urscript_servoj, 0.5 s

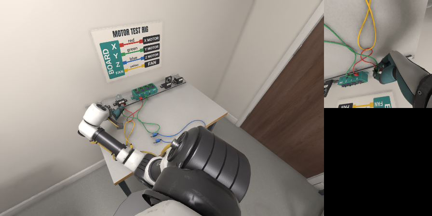R joints 21 6 91 -33 -88 -93, 480 -433 85, 12 -97 -21, 31 24 -92, 0, tips 16 35 124, 16 57 125, 6 45 63, -10 42 56, -22 42 51. Torso joints 349. Base. Head -62 45. Camera 47 -76 632, 31 -63 -71, -88 -47 3
servoj([0.3649, 0.1031, 1.5814, -0.5846, -1.5439, -1.6150])
rq_move(254)
set_thumb([0.016, 0.035, 0.124])
set_index([0.016, 0.057, 0.125])
set_middle([0.006, 0.045, 0.063])
set_ring([-0.010, 0.042, 0.056])
set_little([-0.022, 0.042, 0.051])
set_torso([0.349])
set_base([0.000, 0.000, 0.0000])
set_head([-1.0761, 0.7767])

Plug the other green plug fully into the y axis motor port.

servoj([0.5253, -0.1432, 1.2470, -0.9076, -1.5121, -1.8905])
set_thumb([0.018, 0.051, 0.118])
set_index([0.018, 0.042, 0.119])
set_ring([-0.011, 0.042, 0.056])
set_little([-0.021, 0.042, 0.051])
set_base([0.000, 0.000, 0.0003])
set_head([-1.0739, 0.7767])
